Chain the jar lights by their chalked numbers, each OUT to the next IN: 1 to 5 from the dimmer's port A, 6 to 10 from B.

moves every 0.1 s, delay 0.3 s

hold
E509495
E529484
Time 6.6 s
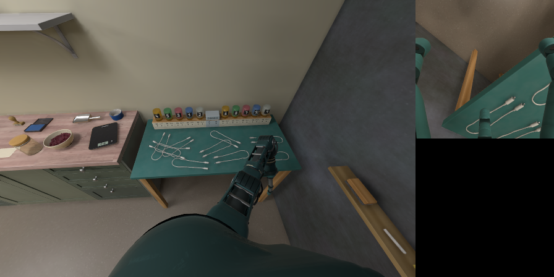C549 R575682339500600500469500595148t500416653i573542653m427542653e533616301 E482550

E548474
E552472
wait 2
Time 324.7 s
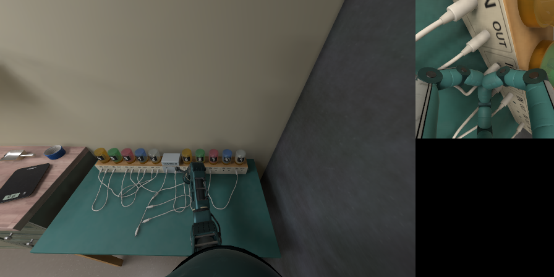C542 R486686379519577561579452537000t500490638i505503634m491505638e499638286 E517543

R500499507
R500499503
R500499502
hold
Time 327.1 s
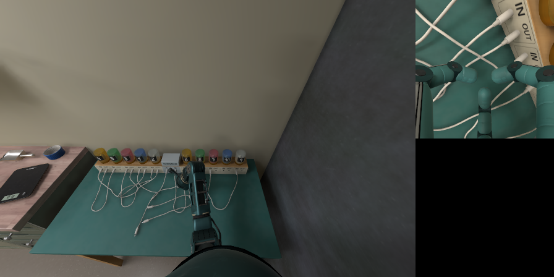C542 R473679357499591540587481545022t500481636i517510637m483510636e499641279 E517543

R465505468485499513500
R465504468485499514500
R466504469485499514500
R467503469484500513500
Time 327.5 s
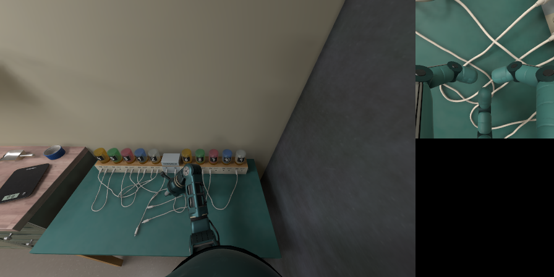C542 R458681344481596520588507547022t500481636i517510637m483510636e498642277 E517543

R468504469484500513500
R469504470485500513500
R472505472485500512500
R477505477487500511500
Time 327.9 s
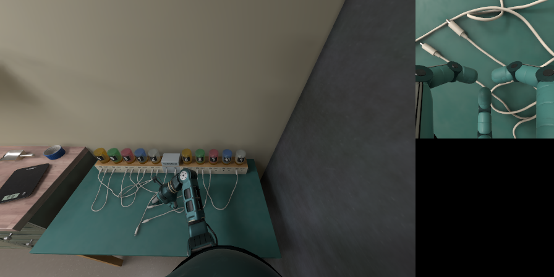C542 R443683330463593499584534543022t500481636i517510637m483510636e497642275 E517543

R483505483489500509500
R490505490492500507500
R494504495495501505500
R497502498497501502500
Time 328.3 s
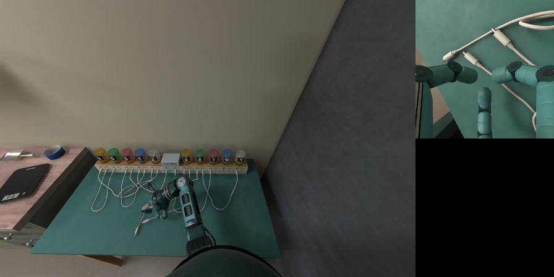C542 R433685320450584482577553534022t500481636i517510637m483510636e496643273 E517543

hold
hold
hold
R494506496500499501500
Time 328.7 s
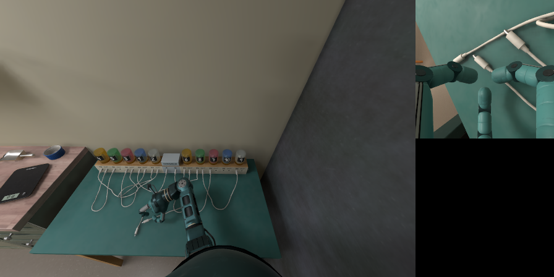C542 R431686318446581478575558530022t500481636i517510637m483510636e496643274 E517543

R488512492500498501500
R487515492500498500500
R490514494501498500500
R494513497
R498511499
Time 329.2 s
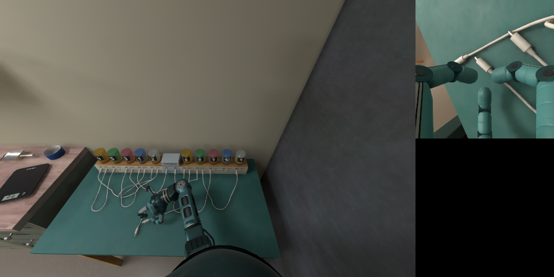C542 R427689316446581477574559532022t500481636i517510637m483510636e494643274 E517543

R500509500
R500508499
R500506500
Rm500500501
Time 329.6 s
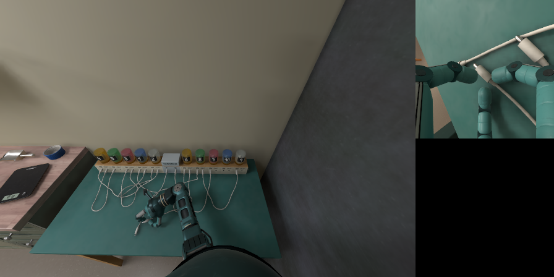C542 R425694315446581476574559533022t500481636i517510637m483510636e493642275 E517543

Rt500505500i496498500m503498501
hold
Rt500505500i496498500m504498501
Rt500504500i496498500m504498500
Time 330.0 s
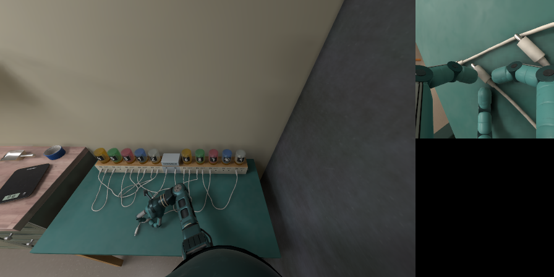C542 R425695315446581477574559533021t500481636i516509636m484509636e493642276 E517543

Rt500504500i496498500m504498500
Rt500504500i496498500m504498500
Rt500502500i498499500m501500501
Rt500502498i496498497m504498497
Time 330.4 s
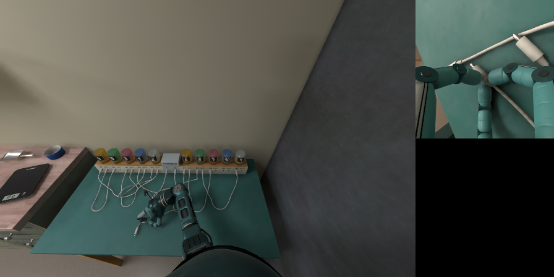C542 R425695315447581477574558533010t500488636i512507636m488507636e493642275 E517543

R499502499
R499497499i496498496
R499490499i495497496m505497497
R499484500t500502499i494497496
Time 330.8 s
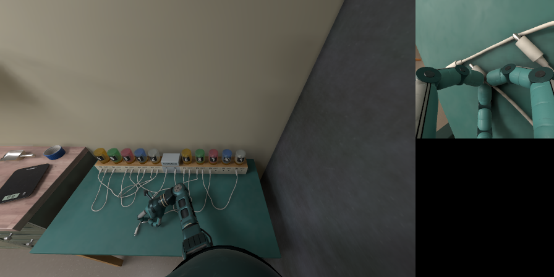C542 R425695315446581477574558533006t500490635i510506637m489506636e493642275 E517543

R500480499t500503498m505497496
R501476499i493496496m506496496
R500480500t500503499i493496495m507496495
R500490501t500503499i492495494m508496494
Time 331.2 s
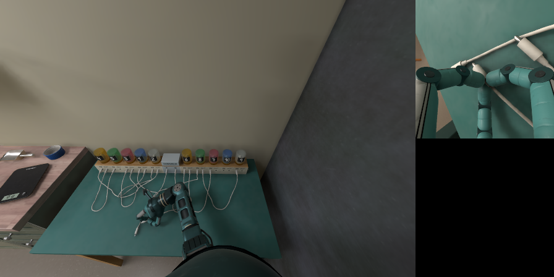C542 R425690315446581477574559533005t500491634i510506636m490506636e494643273 E517543

Rt500503499i491495493m509495494
R500500500t500503499i490494493m509495493
Rt500504498i490494492m510494492
R503500500500501501500i489493491m511494492
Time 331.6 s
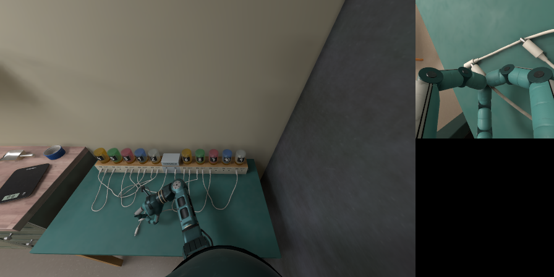C542 R425684315446581477574559533002t500494633i509505636m490506636e494643273 E517543

R510501501499504501500t500505497i488493490m512493491
R519502501499508501500m512493490
R527502501499512502500t500506497i486492489m513492489
R534502501499515503500
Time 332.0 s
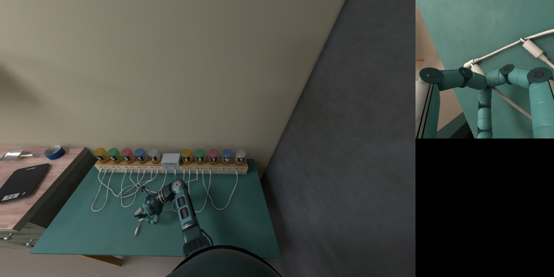C542 R426684315445580477574559532002t500494633i509505636m490506636e495643272 E517543

R539502501498518503500t500507496i485491487m514492488
R542502501498519503500i484491486m515491487
R542501500498520503500
R541501500499520502500t500508495i483490485m517490486
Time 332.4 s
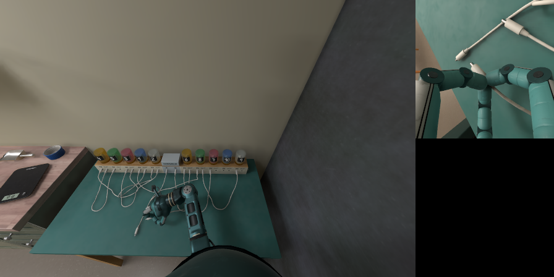C542 R438685316439578486576562517001t500495633i509505637m490506637e502647261 E517543

R540500500499520502500
R539500501499520502500t500509494i481489484m518490484
R538499502498520502500t500510493i481489482m519489482
R537499504498520502500i480488481
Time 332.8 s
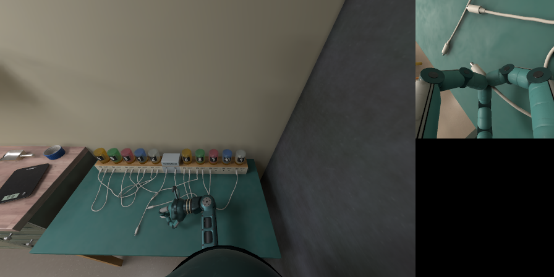C542 R455685316434576503575566494001t500495633i509505637m491505637e505648246 E517543

R536498505499520502500t500511492i479488480m520488481
R535498507499520502500
R535498510499520502500t500512491i478487478m521488479
R534498515500520501500
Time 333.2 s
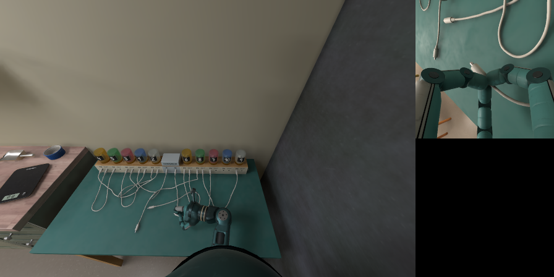C542 R471684318435573520567568471001t500495633i509505637m491505637e503648237 E517543

R533498519500520501500t500513490i477487477m522487477
R533497524499520502500
R533497529500520503500i476486476m523487476
R533497532500520503500t500514489i475486474m524486475
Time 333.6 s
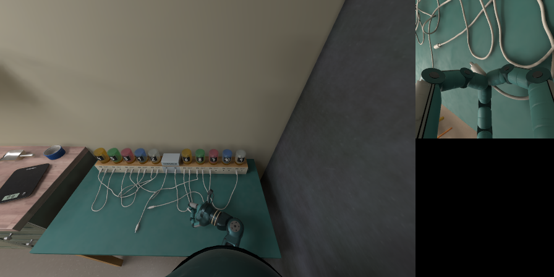C542 R486683323441571538554570453000t500496633i509505638m491505637e500648234 E517543

R533497534500520502500
R532497535500520502500t500514488i474485472m525486473
R531498536500520503500
R530500537500520503500t500515487i473485471m526485472
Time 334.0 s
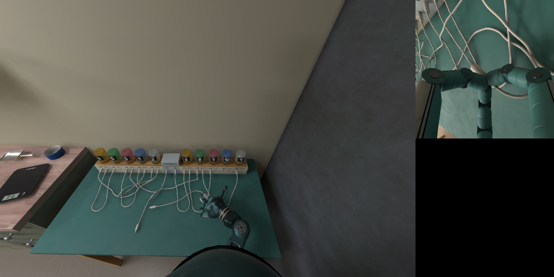C542 R500682336451569553536571439000t500496633i509505638m491505638e502648239 E517543

R529501538500521503500
R527503538500521503500t500516486i473484469m526485470
R525506538500520503500m527484469
R521508534499518502500
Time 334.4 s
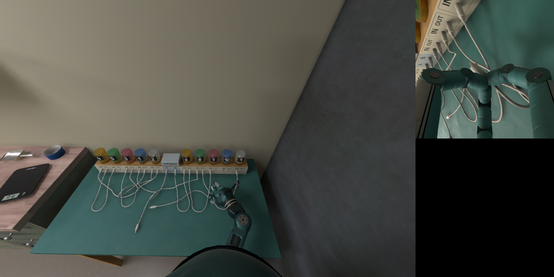C542 R514681351465568565514572432000t500496633i509505638m491505638e506649245 E517543

R515509529498516502500
R509509522499513501500
R505508515499509501500
R502505508499505501500
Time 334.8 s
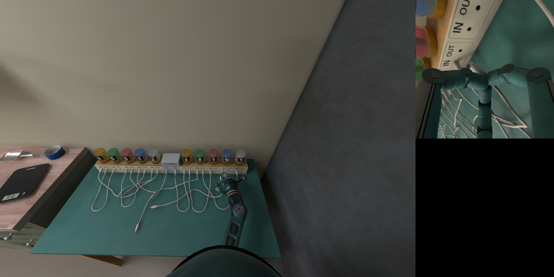C542 R524684366480567571492571430000t500496633i509505638m491505638e509648254 E517543

R501501504
R500500501500501500500
hold
hold
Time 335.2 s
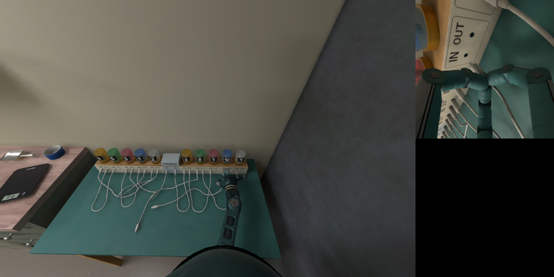C542 R526687372487568572482570431000t500496633i509505638m491505638e509647257 E517543

R501498504495498499500
R502497507491496499500
R504497508492497499500
R502500507496499500500
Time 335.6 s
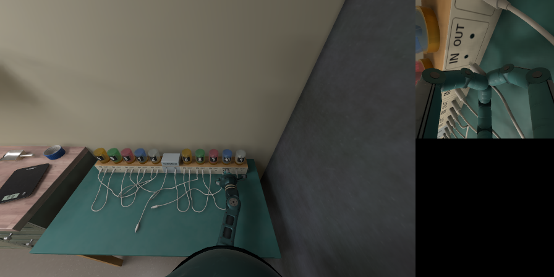C542 R526687372488569572482569430000t500496633i509505638m491505638e510647258 E517543

R500501506
R499500507
R500499509
R501498512
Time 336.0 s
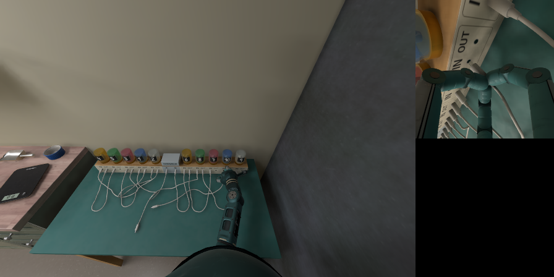C542 R527686375486575565485563424000t500496633i509505638m491505638e511646262 E517543

R501498514
R501498515
hold
R501498511
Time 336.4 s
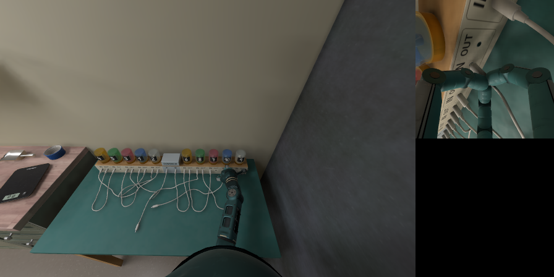C542 R527687378486575564485562423000t500496633i509505638m491505638e512646266 E517543

R501499507
R500499503
R500499502
R500499502
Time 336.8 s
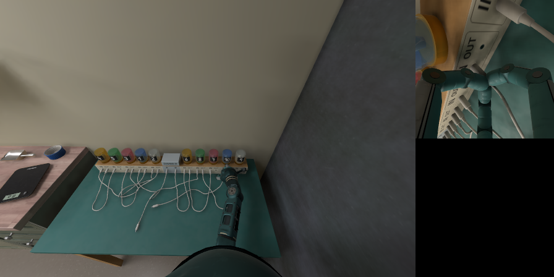C542 R527686379486575564485563423000t500496633i509505638m491505638e512646267 E517543

hold
hold
R500499501t500515487i473485470m526485471
R500499499t500505494i483490482m517490482
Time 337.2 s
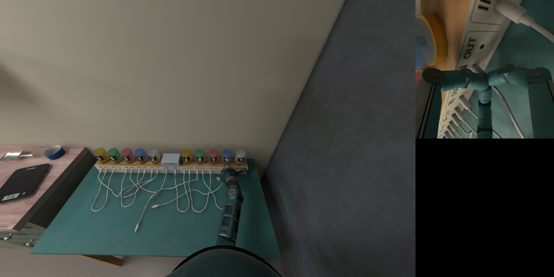C542 R527686378486575564485563424000t500496633i509505638m491505638e512646265 E517543

R500499498t500491502i499499495m501499495
R500499497t500485504i507504499m493504499
R500498495t500486504i509505499m491505499
R500496493t500491502i508505501m492505501
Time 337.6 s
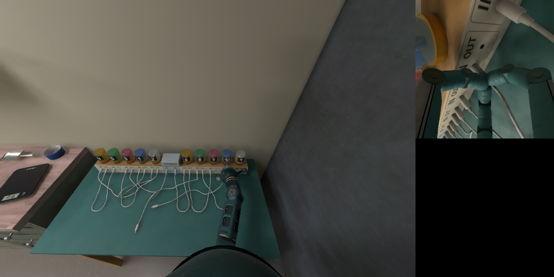C542 R527686377486575565485563424001t500494633i509505637m491505637e512646264 E517543

R500493493i503502501m497502501
R500490491
R500486487
R499483484500499500500
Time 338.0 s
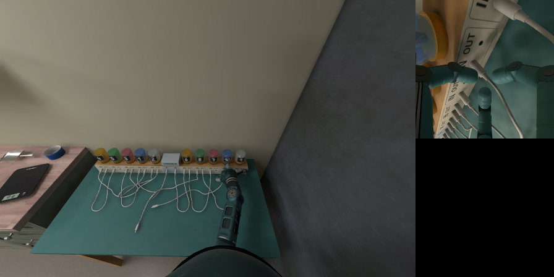C542 R527685375486575565485563424023t500480636i517510636m483510636e511646262 E517543

R495486486499495499500
R491491491499491499500
R485495493499486498500
R479497492499482498500
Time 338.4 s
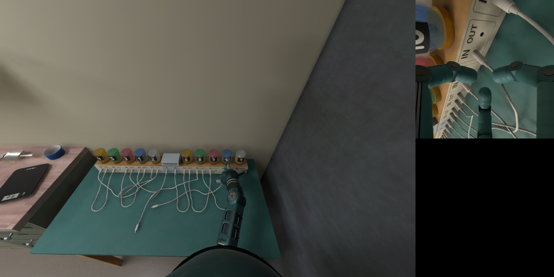C542 R526678369485575564488563423023t500480636i517510637m483510637e510647257 E517543

R473498491499481497500
R470499490499481498500
R467500489500480498500
R466500489501480499500
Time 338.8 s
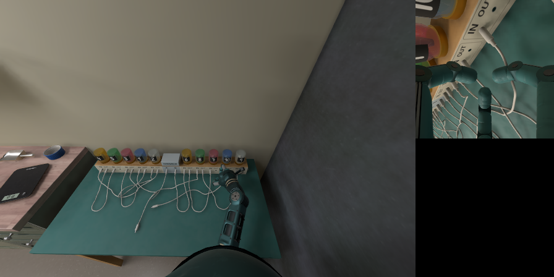C542 R518677366473577558508562422023t500480636i517510637m483510637e510647257 E517543

R466502490500481499500
R466502490500481499500
R465502489501480499500
R464502488501480499500
